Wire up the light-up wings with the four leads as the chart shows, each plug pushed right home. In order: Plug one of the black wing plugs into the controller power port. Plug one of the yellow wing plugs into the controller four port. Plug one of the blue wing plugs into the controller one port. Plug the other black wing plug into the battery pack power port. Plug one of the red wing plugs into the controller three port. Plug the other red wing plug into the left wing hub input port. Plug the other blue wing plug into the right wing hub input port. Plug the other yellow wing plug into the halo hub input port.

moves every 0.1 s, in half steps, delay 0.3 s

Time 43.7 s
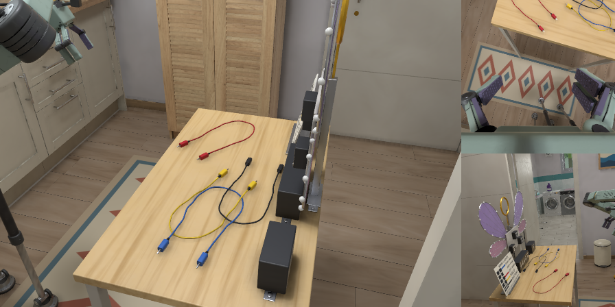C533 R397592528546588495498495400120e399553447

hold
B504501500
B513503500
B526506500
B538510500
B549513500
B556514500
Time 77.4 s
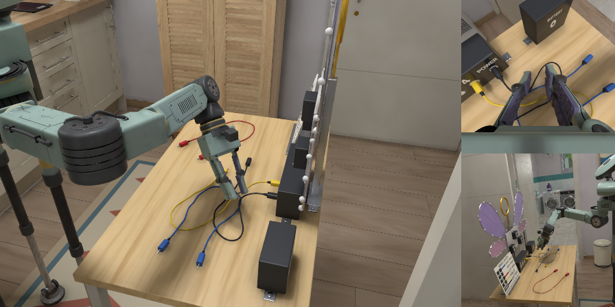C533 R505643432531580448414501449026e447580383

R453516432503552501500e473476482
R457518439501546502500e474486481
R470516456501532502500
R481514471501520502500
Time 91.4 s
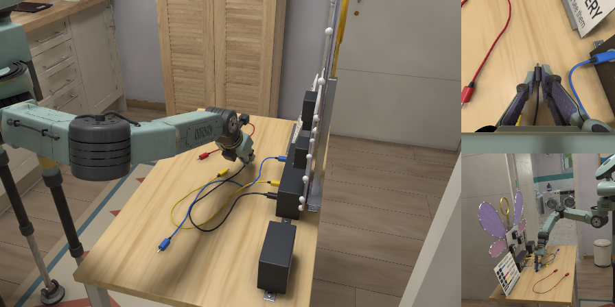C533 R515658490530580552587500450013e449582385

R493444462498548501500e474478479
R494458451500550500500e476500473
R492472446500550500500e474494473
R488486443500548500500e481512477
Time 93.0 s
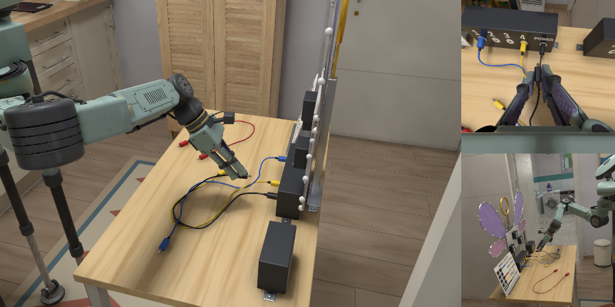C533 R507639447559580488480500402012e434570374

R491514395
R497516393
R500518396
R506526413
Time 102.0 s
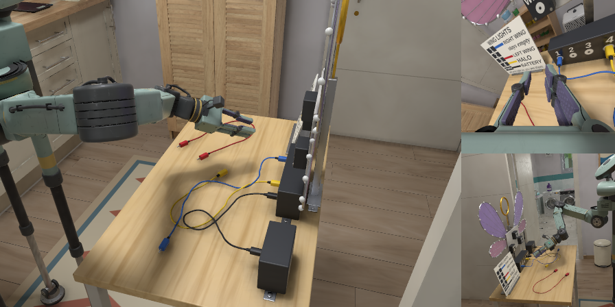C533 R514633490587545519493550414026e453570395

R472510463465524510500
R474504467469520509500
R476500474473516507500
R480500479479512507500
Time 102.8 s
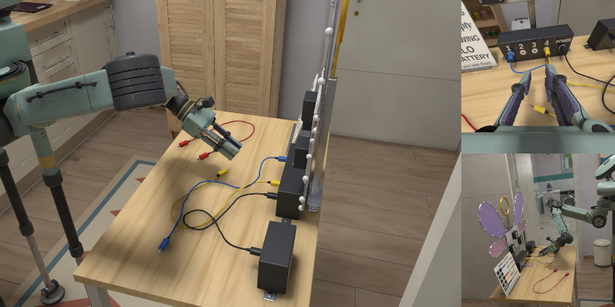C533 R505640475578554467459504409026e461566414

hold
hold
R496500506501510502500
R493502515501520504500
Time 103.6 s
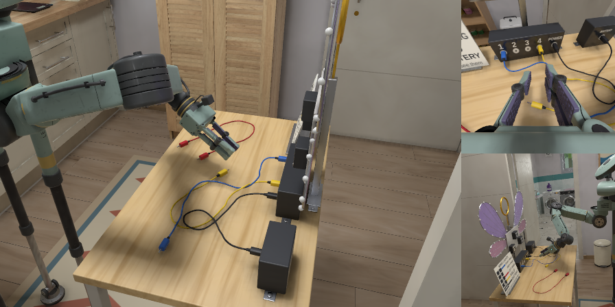C533 R502640476571555456448500415026e463568419

R483504531509556507500e500484585
R485506531511556507500e496486573
R486504528510554505500e496494563
R487504530510556503500e500512549
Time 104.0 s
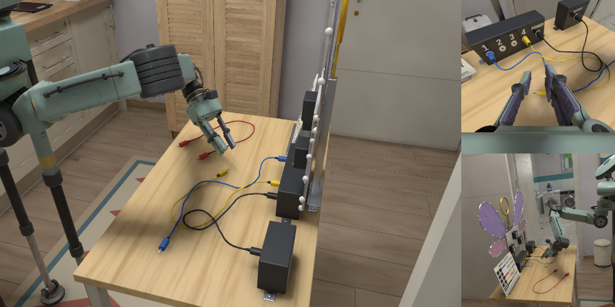C533 R500641481551560438423500436026e466570436

R486506528511556502500e499510545
R488510527511554502500e499510539
R487508530513556500500e502520529
R487508530513556500500e501516527
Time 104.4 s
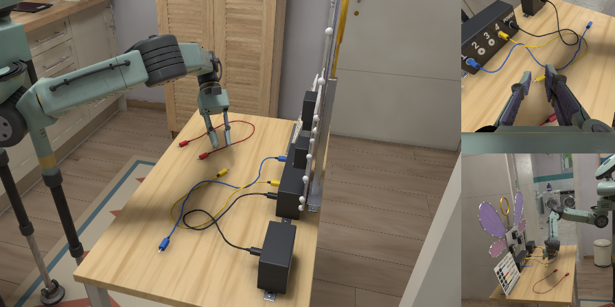C533 R497642488520566428404500473026e466569450

R487508530510554499500e498508524
R488508532511554496500e501512516
R486512532511554496500e503518503
R488514532511554496500
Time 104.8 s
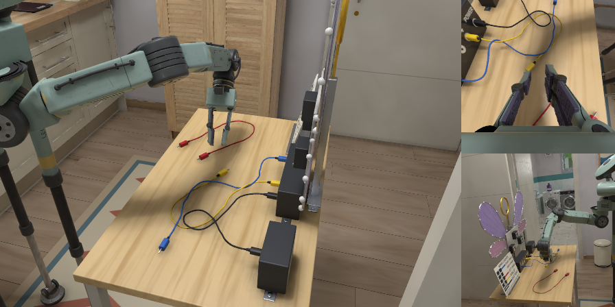C533 R494644495487573433402500519026e466572457

R488512532509550495500
R489512529507542495500
R491510524505534496500
R495506515503522497500
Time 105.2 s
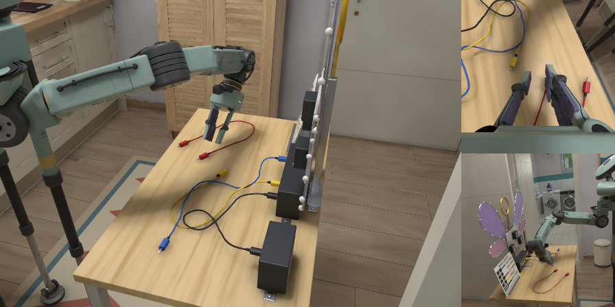C533 R491646502465578448417500556026e466576459

R496504508
hold
R500500500500500500500
hold
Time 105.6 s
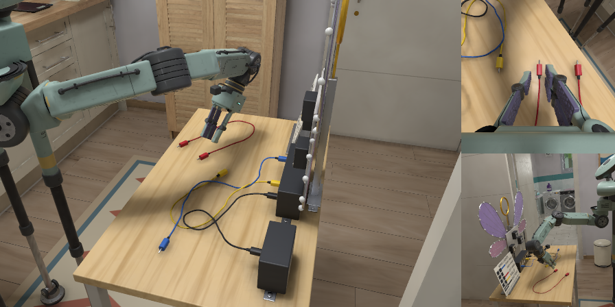C533 R490648506458581458430501572026e467578458

R500500500
hold
R497508497
R490520489e501498485
R484532484e502498480
R481542483502498499500e505506479
R487542488e505512483
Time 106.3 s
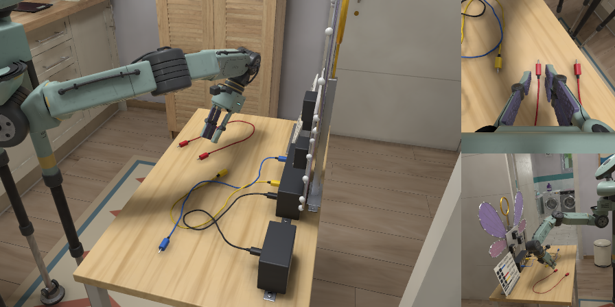C533 R489649506458581459431501572026e467579458

R494534494
R497520499
hold
hold
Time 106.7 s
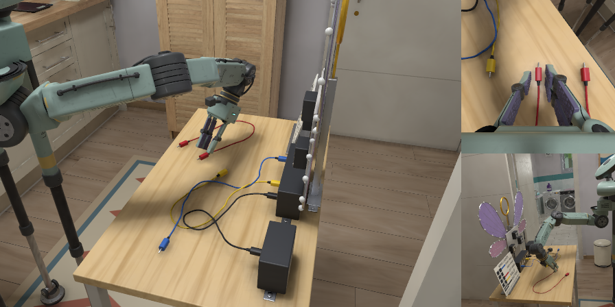C533 R486657503458581459430500572026e468580454

hold
R500504500500500500474
hold
hold
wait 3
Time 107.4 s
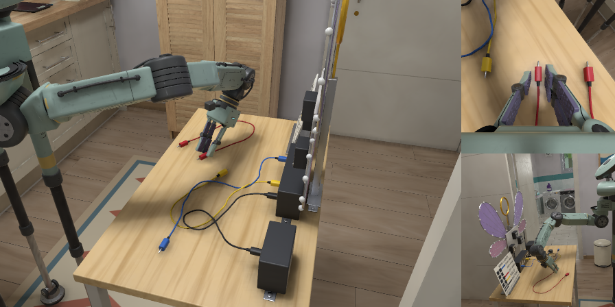C533 R486659503458581459430500572025e469581453

hold
hold
hold
hold
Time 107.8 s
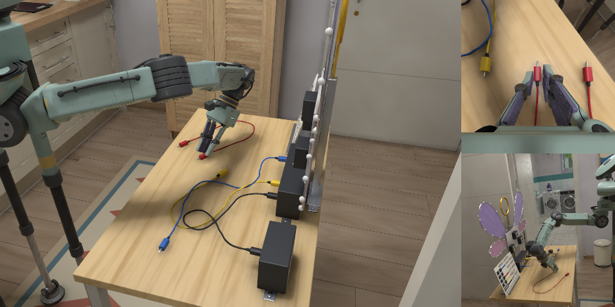C533 R485659503458581460430500572013e469581454

hold
hold
R503484497
R503466497498498501500
R504450494500482500500
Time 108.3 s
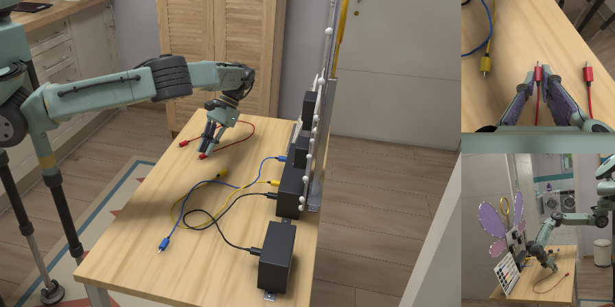C533 R485659503458581460430500572012e469581453

R509446490500464500500e490460508
R516448484500454500500e489458506
R522456479498452501500e490466501
R527466476498450501500e492472494
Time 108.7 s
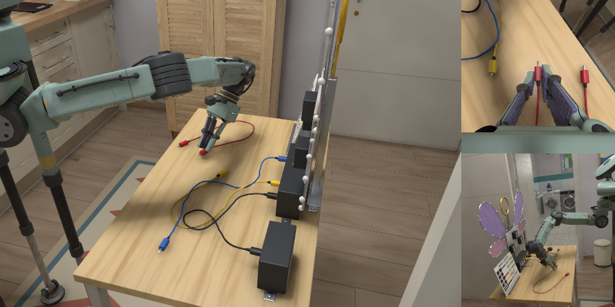C533 R486654503458581458429500571012e468578453

R531474472498450501500e492472488
R532482470500450500500e493472481
R534488469500450500500e493474475
R532492470500450500500e493474473
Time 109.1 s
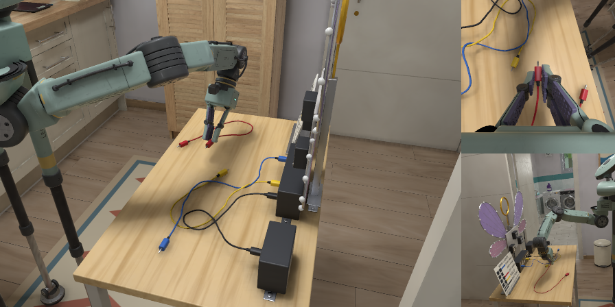C533 R490644498477581446408500539012e466570453

R532496472499450498500
R532498472499450498500
R532498472500452500500
R532500470500452500500e498494446
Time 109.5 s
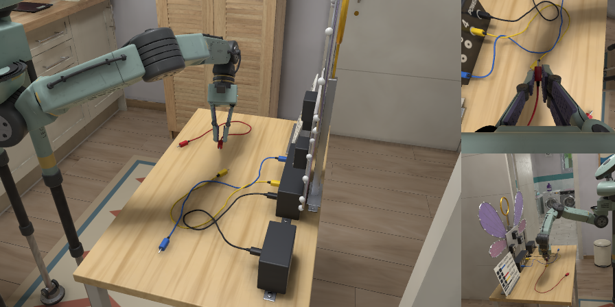C533 R497641492497581441400500504012e465565448

R530500470500452500500e498500439
R532500472500450500500e499512430
R532500472500450500500e497514431
R534502471500450500500e496522421
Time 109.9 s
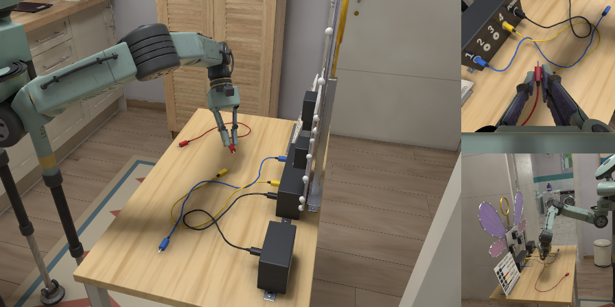C533 R504640486519581444405500468012e464562439

R532502472500452500500e492522422
R534504469500452500500e488528417
R536506469502450499500e483528415
R539510467502450499500
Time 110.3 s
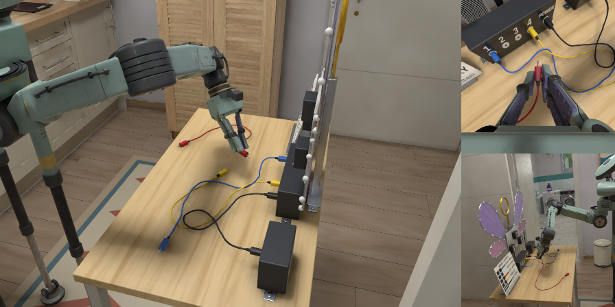C533 R511640480538581455424500435012e463565424

R540516469500452500500
R539526472500460500500
R536534475500470500500
R526536483502482499500
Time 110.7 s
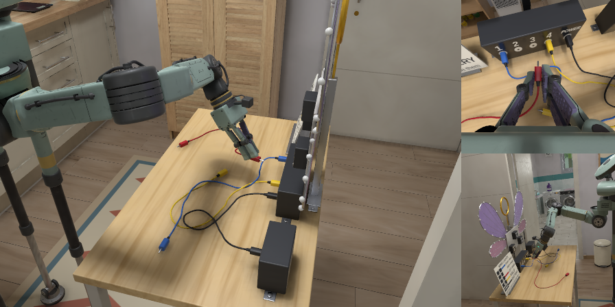C533 R518641474550581469447500415012e460570407

R516530490
R508518497
hold
hold
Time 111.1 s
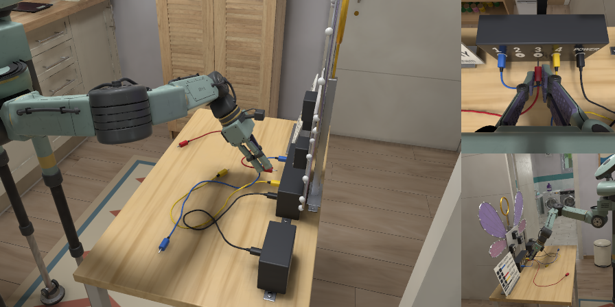C533 R526647468556581483471500404012e456574398

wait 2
R502500499
R508500497497500499500
R509500497
R509500497500498500500
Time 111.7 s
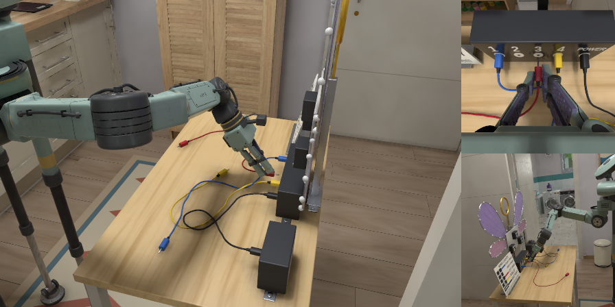C533 R527650468557581485473501404012e456575398

R511498496
R511498496
R509500497499500498500e499492504
R510502499499500496500e503496508
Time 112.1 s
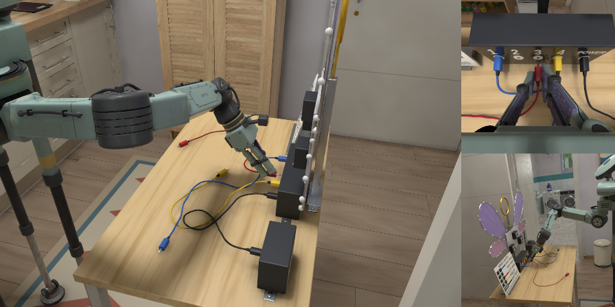C533 R529650467557581484473500404012e457576398

R509500497498500494500
R512500498497500491500
R514500497498500488500
R511500496497500486500
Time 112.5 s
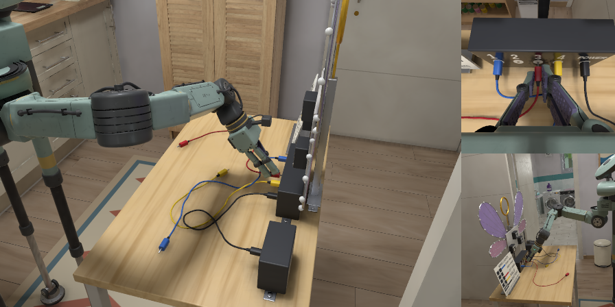C533 R531650466558580484474500404012e457575399

R515500495
R519500493497500492500
R521500493
hold
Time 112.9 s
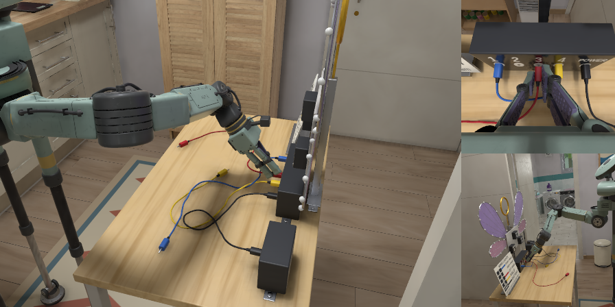C533 R532650466563576483474500403012e457576399

R518500492499502496500
hold
hold
R508500497
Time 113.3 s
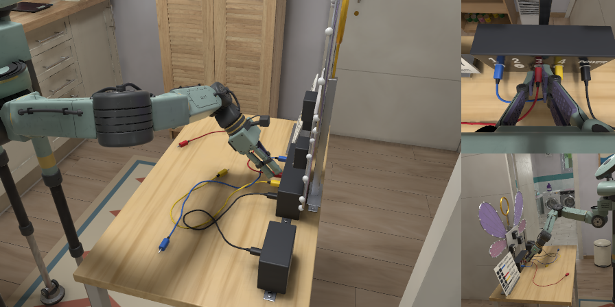C533 R532650466564575483474500403012e457576399

R500500500501500496513
hold
R498500501499500498500
hold
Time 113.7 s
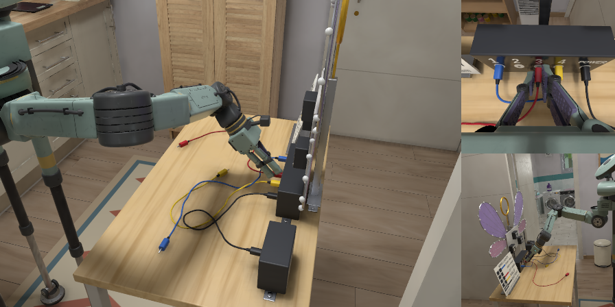C533 R532650466563575483474500403012e457576399

hold
hold
R498504501
R496506499501502502500
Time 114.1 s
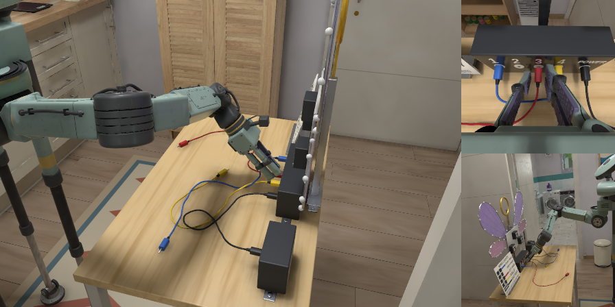C533 R532650466565574482474500404025e457576399

R496508499501502504500
R498508501501502504500
R500506500
hold
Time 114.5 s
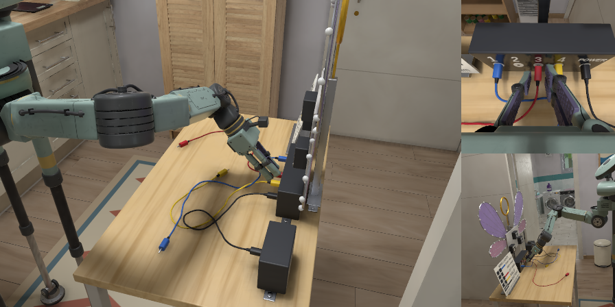C533 R532651466564575482473500404025e457576399

R499500498500500500474
R500500500
hold
hold
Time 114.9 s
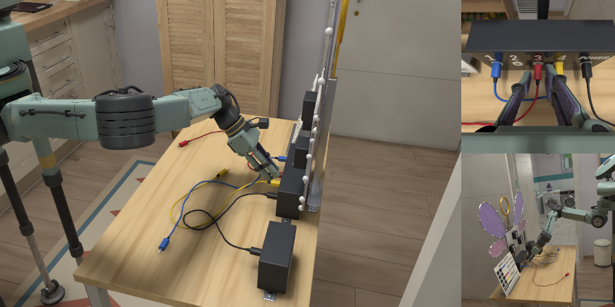C533 R531652466563576482472500404025e458577399

hold
hold
hold
hold
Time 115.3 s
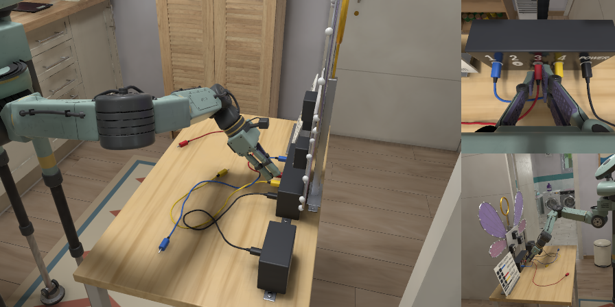C533 R531652466563576482472500404013e458577399

R502500499
R504500499
R506500498
R508500497
R511502496
R513502495
R515502495
R517502494
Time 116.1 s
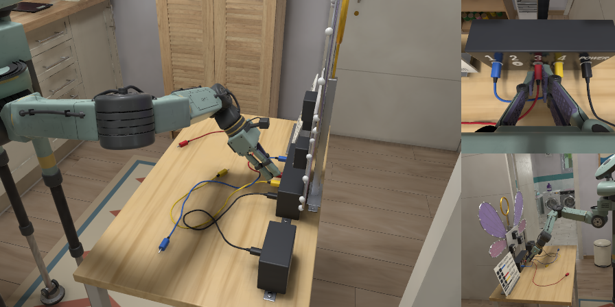C533 R531652466562576482472500404013e458577399

R517500494
hold
hold
R511500496
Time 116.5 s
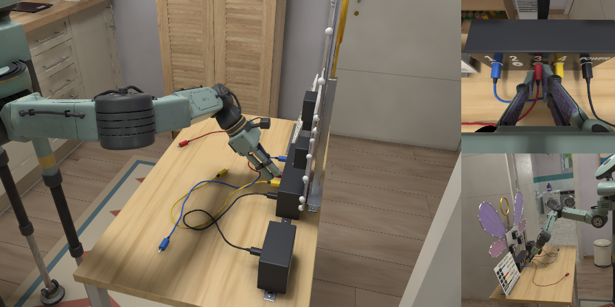C533 R532652466562576482473500404013e458577399

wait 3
R513500495
hold
hold
R506500498
R500500500
R498500501
Re499492503
hold
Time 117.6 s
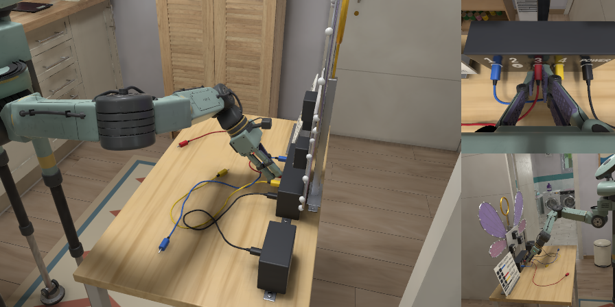C533 R533652466562576482472500404013e458577399

hold
R498500501500500500513
hold
hold
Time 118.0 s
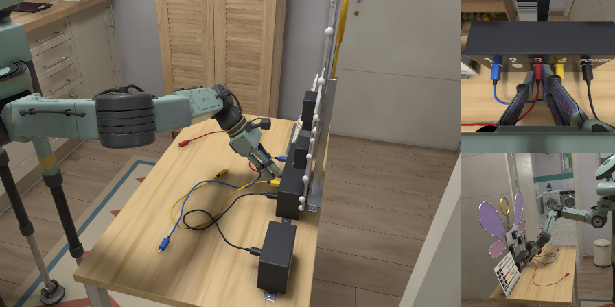C533 R533652466563576482472500404013e458576400

hold
hold
hold
hold
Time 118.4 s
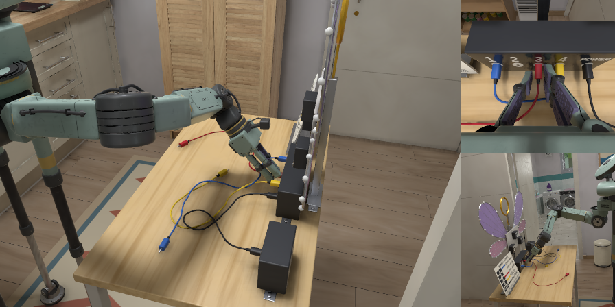C533 R532652466563576482472500404021e458576400

hold
R489486504
R474472509500502500500
R455464524500518500500
R440464540501536502500
R437476551501550502500e535492581
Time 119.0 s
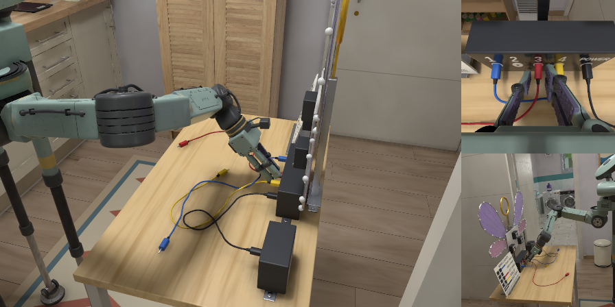C533 R532652466563576482472500404026e457576399

R440486553501556502500e539502599
R444494553501558502500e536512602
R445500555501560504500e530516604
R447502555501560504500e520500605
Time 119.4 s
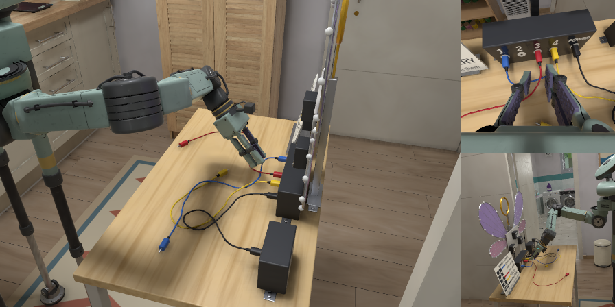C533 R520644474557576469452501412026e461573409

R450502551501558502500e508484603
R452500551500558500500e503488594
R452500551503558501500e499492587
R453500548503558501500e497498575
